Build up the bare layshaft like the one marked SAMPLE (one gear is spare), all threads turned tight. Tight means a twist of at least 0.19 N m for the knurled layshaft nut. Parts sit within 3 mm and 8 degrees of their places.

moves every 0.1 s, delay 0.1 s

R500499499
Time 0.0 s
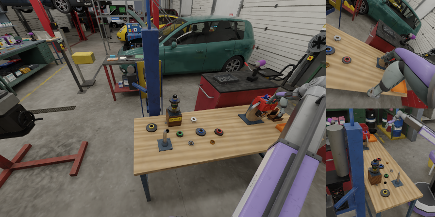C539 R660613385500600500512500599093t515490622i521603619m504605623r487605619l472601598e644571340

Rm500499500
Ri498500500m500485501r500493502l500498501
Ri496500500m500461494r500464501l501481507
Ri495500500m501443477r501442485l504457503
Rm502450466r503440464l509440482
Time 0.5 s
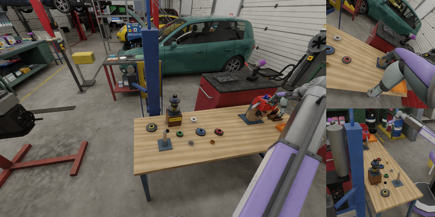C539 R660613385500600500512500599085t515490622i518603619m504576621r487581623l472589604e644571340

Rm502472471r504463462l509453467
Rm501490485r503485473
Rm501497494r501497492l502495488
Rr500499494l502498494
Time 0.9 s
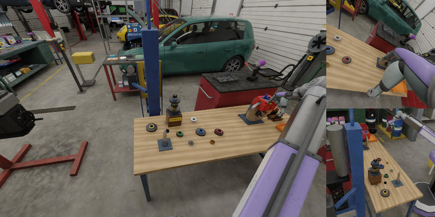C539 R660613385500600500512500599065t515490622i516603619m506537589r491532582l481533575e644571340

R493502501500501500500t500504500i500497501l501499497
R483507504500504501500t500505500i499496501
R468514508500507502500t500505500i499496501r500500499
R456519511499510503500t500503500
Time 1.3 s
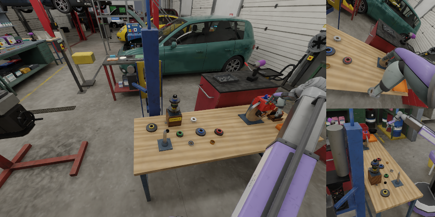C539 R656615386499600500515500599059t515494622i515600620m507536587r491531578l481532571e641573341

R449522513499511503500
R448523514499512503500
R447524514500512503500
R447524513500512503500
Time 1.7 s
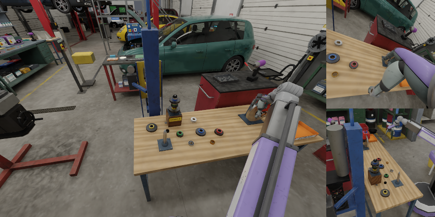C539 R639622390496600499528502596056t515496622i515599620m507536587r491531578l481532571e623580344

R447524513500512503500
R447524513500512503500t500504500i501500500m500500499r500500499l501500499
R447524514500512503500t500511501i501494502m500499497r500499496l501500497
R447523513500512504500t500499500i500502500m499500500r500500499l501500500
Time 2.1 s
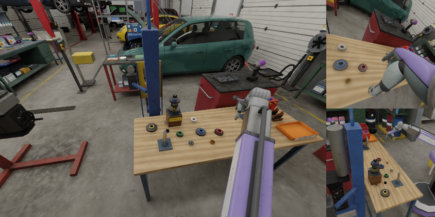C539 R616633396491600500545504589054t515499622i515598620m507536586r491531578l481532570e602589348

R447524513500512504500i500501500m500500501r500500501
R447525513500512504500
R448524513501511503500
R447524514502510504500i500499500
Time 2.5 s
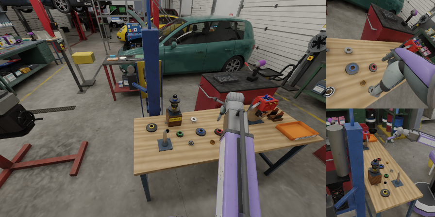C539 R598642401487599501558506582055t515497622i516599620m506536587r491531578l482532570e583597352

R448523513502509504500
R448523513502508505500
R447523513502508505500
R448524513502507505500
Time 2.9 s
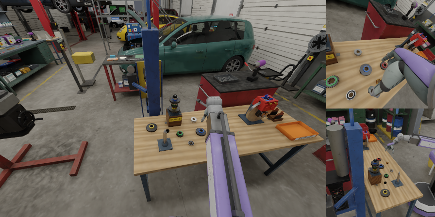C539 R574653407482598506568508573055t515497622i516597620m507536587r491531578l482532570e565605357

R449524513503506505500
R448524513504504506500
R448524512504504506500
R448524512504503506500
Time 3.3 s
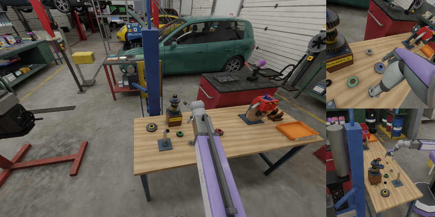C539 R553662413476596512573510568055t515497622i516597620m507536587r491531578l482532570e549613360

R448524513504502506500
R448524513504502506500
R448523513504502506500
R449523512505502506500
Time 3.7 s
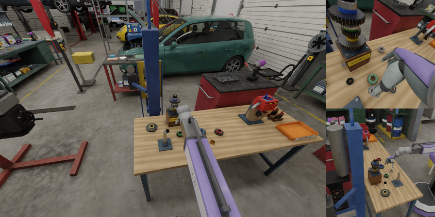C539 R533672419470594517575512565055t515497622i516597620m507536587r491531578l482532570e534622364

R449523512505502506500
R449524512504502506500
R449524513504502506500
R449523513505503506500
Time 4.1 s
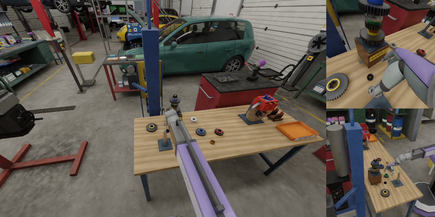C539 R512682424463590524576514564055t515497622i516597620m507536587r491531578l482532570e519631367

R449524512505503506500
R448523512505502506500
R449524513504502506500
R450523513504502506500
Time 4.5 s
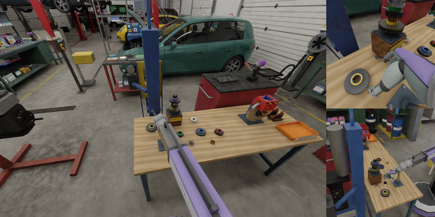C539 R491691430458585531577516562055t515497622i516597620m507536587r491531578l482532570e503641370

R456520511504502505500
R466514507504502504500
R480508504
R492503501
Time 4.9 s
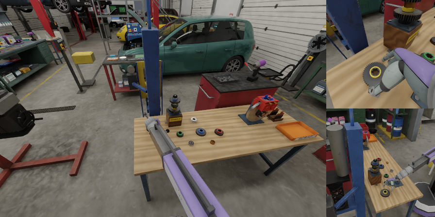C539 R475699434454581536578517560055t515497622i516597620m507536587r491531578l482532570e490650374

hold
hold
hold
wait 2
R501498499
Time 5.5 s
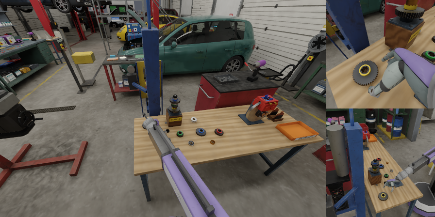C539 R474699434454581536578517560055t515497622i516597620m507536587r491531578l482532570e488651374

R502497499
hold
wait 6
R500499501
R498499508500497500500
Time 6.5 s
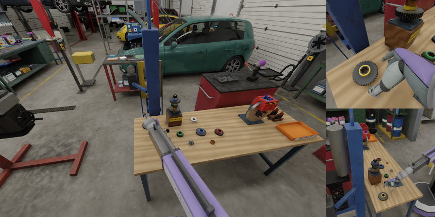C539 R474699434454581536578517560055t515497622i516597620m507536587r491531578l482532570e488651374

R496499518501494500500
R492501531501490500500
R489505538501487500500
R489512533500486500500
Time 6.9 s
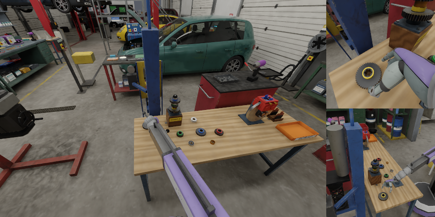C539 R473699439452581534575517564055t515497622i516597620m507536587r491531578l482532570e488652380

R492518522500487501500
R495520509500491501500
R497519502500494500500
R499516499
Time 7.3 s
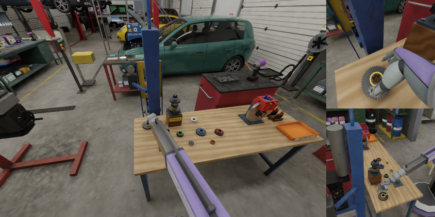C539 R468706450446581525561517577055t515497622i516597620m507536587r491531578l482532570e490657391

R500514499
R501509499
hold
hold
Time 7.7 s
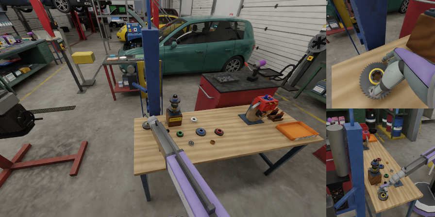C539 R468712450446581523559517579055t515497622i516597620m507536587r491531578l482532570e490663392

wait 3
Rt500503500i500503499
Rt500506500i500500501
Rt500509500i500496501
Rt500511500i500494502
Rt500510500i500492502
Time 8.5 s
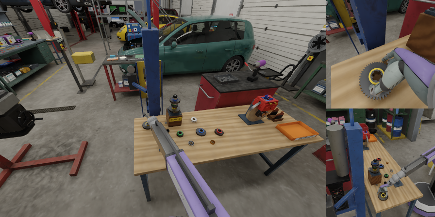C539 R468712450446581523559517579050t515502622i516597620m507536587r491531578l482532570e490663392

Rt500498500i500493502
Ri500491501
Rt500506500i500494501m500500499r500500499
Rt501525498i501482501m500499497r500499496l501500497
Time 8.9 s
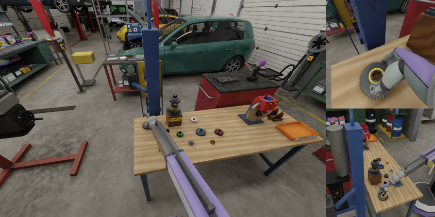C539 R468712450446581523559517579046t515502622i516590622m507536587r491531578l482532570e490663392

Rt502537494i502466498m500498496l502499496
Rt502539493i503462496m500498496r500499496
Rt502539492i503459496m500498496r500499496l502500496
R501494499t502540491i502459495m500498496r500499496l501499496
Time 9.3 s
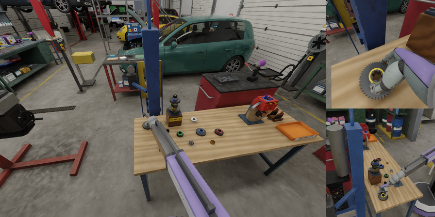C539 R468712450446581523559517579041t516505622i516588622m507534583r492530575l483531567e490663392

R501485498i502460495m500499496r500499496l501499496
R504475495500498501500m500499496r500499496l501499496
R508466490500495501500t506540491m500499496r500499496l501500497
R515459482500491500500t509540491m500499496r500499496l501500497
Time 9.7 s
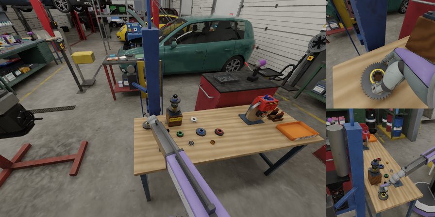C539 R469711453446581523559517579040t511506622i515588622m507532578r492529571l483530561e491662394

R521454475500486500500m500499496r500499496
R526454469500483500500
R528453466500481501500t508540491m500500497r500500497l500501499
R528453465499481501500
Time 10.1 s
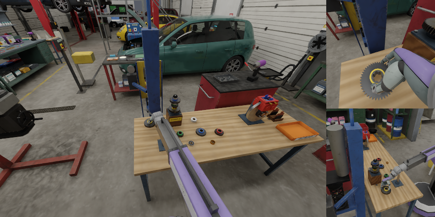C539 R475693441443581514545517587039t512506622i515588622m507531573r492528567l484530558e501646384

R528452465499480501500
R528453465499480500500t508540490m500501498r500501498
R529455464500481500500
R530458462500482500500
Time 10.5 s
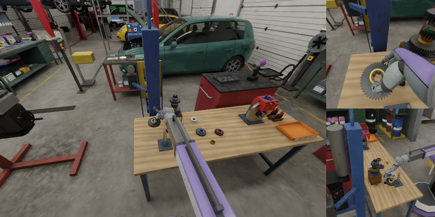C539 R485677427442581499522517596039t513506622i515588622m507532571r492528565l483531557e517632375

R532462460499483501500t508540491r500500497
R532471458499486501500
R531484458499490501500
R528495462499494501500
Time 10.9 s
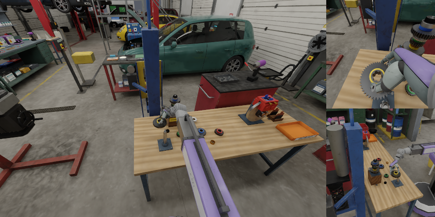C539 R497663412443581487501516599040t514506623i515589622m507532570r492528564l483531557e531621365

R523502471
R515503481
R507501490
hold
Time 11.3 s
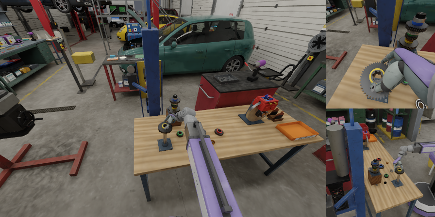C539 R505664400443581484495516599040t514506623i515589622m507532570r492528564l483531557e540622355

R502497499
hold
R502497499499500500500
hold
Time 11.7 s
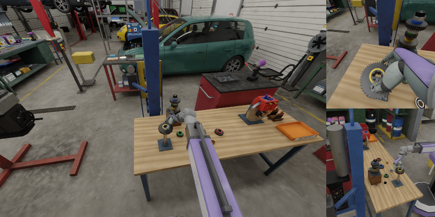C539 R506664399443581483495517598040t514506623i515589622m507532570r492528564l483531557e540622355

R500500499
R499506499498499500500
R499511499
R500512499
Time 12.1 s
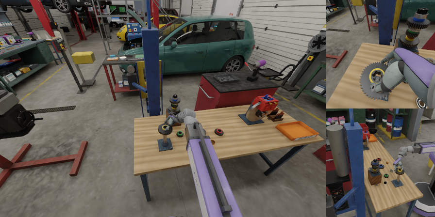C539 R505667399443580482495518598040t515506623i515589622m507532570r492528564l483531557e540623355

R502510499
R502509499
R502510499
R501511499
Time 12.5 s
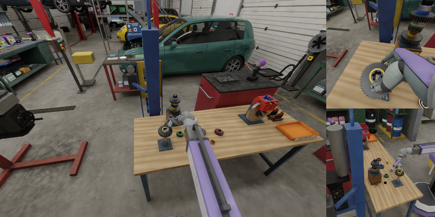C539 R505672399443580482494519598040t514506623i515589622m507532570r492528564l483531557e540628356

R501515499
R502521499
R502528499
R502531499
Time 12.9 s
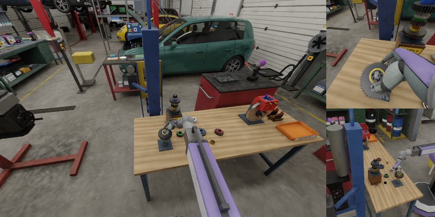C539 R505681399443580481494519598040t515506623i515589622m507532570r492528564l483531557e540634356

R501532499
R501531499
R501530499
R502528499
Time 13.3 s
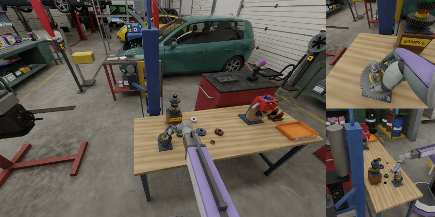C539 R505695399443580481494519598040t514506623i515588622m507532570r492528564l483531557e540645356

R502522499
R502514499
R501508499t503521498i501479501r500500499
Rt499500500i500501500r500499500l501500500
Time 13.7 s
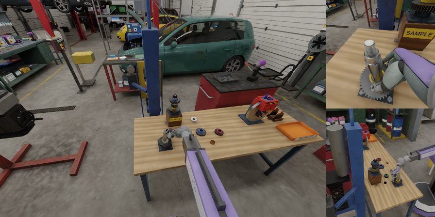C539 R505704399443580482494519598040t515506623i515588622m507532570r492528564l483531557e540654356

Rt500499500r499500500l500500499
Ri500501500r500500499l499500500
Rt501501500l500500501
Rt501500500i500501500
Rt501496500i500504499m500500501r500500501
Rt500492499i500508498m500501508r500500503l500499505
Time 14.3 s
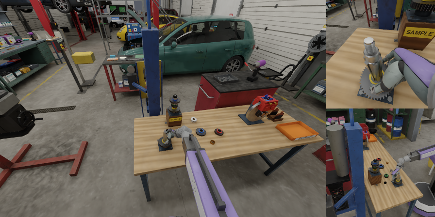C539 R505704399443580481494519598044t514503622i515591622m507532570r493528564l483531557e539654357

Ri500508498m500501511r499502509l500499507
Rt500497500i500503499m500503512r499501507l500501507
Rm500503509l500501505
Rr500501503
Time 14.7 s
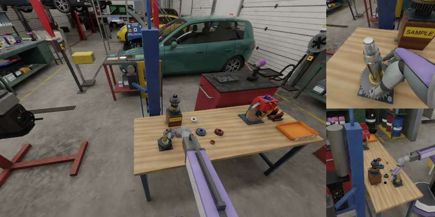C539 R505704399444580481494519598055t515496622i515599620m507533579r492529570l482530562e539654357

Rm500501503r500501503l500501502
Rr500501503l500501502
Rr499501503l500501505
hold
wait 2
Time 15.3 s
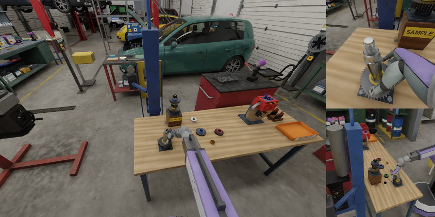C539 R505704399444580481494519598056t515496622i515598620m507536586r491531578l482532570e539654357

Rl500501501
R502499499
R511494500
R522490500
R534487500501500500500
R541487500i500504499
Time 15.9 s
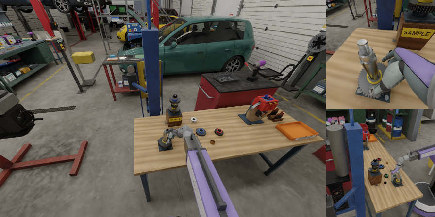C539 R508702399443580481494519598056t515496622i515598620m507536586r491531578l482532570e543653357

R547490499502500500500t500504500i500501500
R552495497502500500500t500508500i500496501
R558499495503500500500t500510500i500492502
R561501495503500500500t500511500i500490502
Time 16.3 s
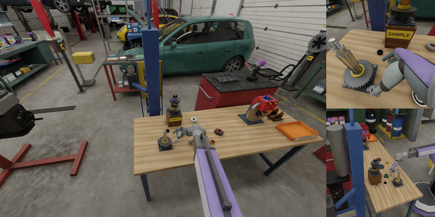C539 R523699399443581483494517598055t515498622i515600620m507536586r491531578l482532570e557650356

R563502495504500500500t500510500
R563502495504500500500t500508499i500493501
R563502494504500500500t500505500i500492501
R562501494503500500500t500495500i500490501
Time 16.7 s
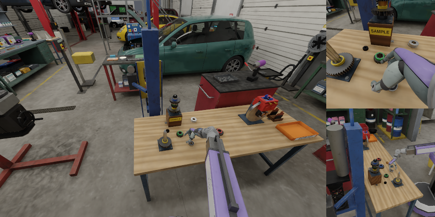C539 R550700398443581487494512599035t515512622i515588622m507536586r491531578l482532570e577652353

R562501495503500500500t501500500i500486500m500500498r500499497l501500499
R562502495503500500500t500496500i500499500m499501501r501500500l500500501
R563502495504500499500t500502500i500503500
R563502495504500499500t500501500i500503500
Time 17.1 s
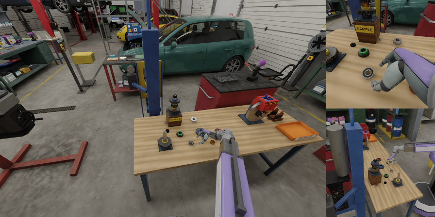C539 R574701396442581491494507600030t515511622i515576623m506536585r491531578l482532569e597654351

R562501495503500500500t500504500i500502500
R559501495503500500500r499500500
R548501495
R535501496502500500500
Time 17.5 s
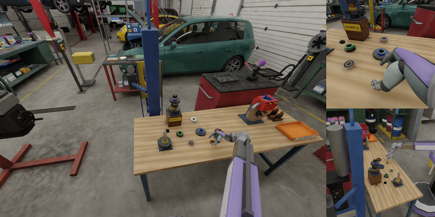C539 R595701395442582495495503600030t515513622i515580623m506537587r492531578l481532571e618656349

R519500498l501500500
hold
hold
hold
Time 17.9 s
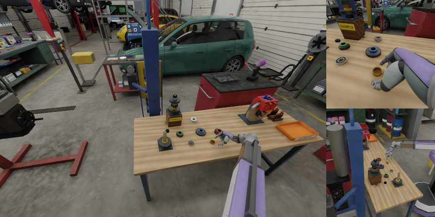C539 R607702394442582496494500600029t515515622i515580623m506537587r491531578l482532571e626657348

hold
hold
R499500500
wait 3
R495506507
R490513514
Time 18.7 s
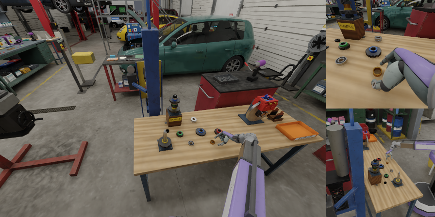C539 R607702394442582496494501600029t515515622i515580623m506537587r491531578l482532570e626657349

R489519516
R492521513
R495520507
R498517503
